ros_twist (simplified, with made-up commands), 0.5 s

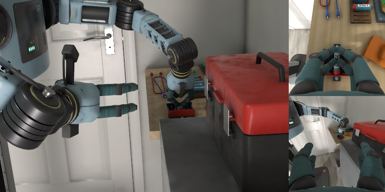R 342 -315 235, 18 97 -19, 98 -19 -4, 112, tips 19 -66 131, 19 66 131, -19 66 131, -19 -66 131. L 488 226 46, -6 57 -82, 99 11 0, 0, tips 19 6 132, 19 -7 132, -19 -7 132, -19 8 132. Base. Camera 498 -986 444, -10 95 -30, 99 8 -6

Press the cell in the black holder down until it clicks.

right_twist: {linear: {x: -0.002, y: 0.000, z: 0.001}, angular: {x: 0.00, y: 0.00, z: 0.00}}
right_gripper: {position: 0.112}
right_thumb: {thumb_x: 0.000, thumb_y: 0.000, thumb_z: 0.000}
right_index: {index_x: 0.000, index_y: 0.000, index_z: 0.000}
right_middle: {middle_x: 0.000, middle_y: 0.000, middle_z: 0.000}
right_ring: {ring_x: 0.000, ring_y: 0.000, ring_z: 0.000}
left_twist: {linear: {x: -0.002, y: -0.001, z: -0.024}, angular: {x: 0.00, y: 0.00, z: 0.00}}
left_gripper: {position: 0.000}
left_thumb: {thumb_x: 0.000, thumb_y: -0.004, thumb_z: -0.002}
left_index: {index_x: 0.000, index_y: 0.001, index_z: -0.002}
left_middle: {middle_x: 0.000, middle_y: 0.004, middle_z: -0.002}
left_ring: {ring_x: 0.000, ring_y: 0.000, ring_z: 0.000}
cmd_vel: {linear: {x: 0.000, y: 0.000}, angular: {z: 0.000}}
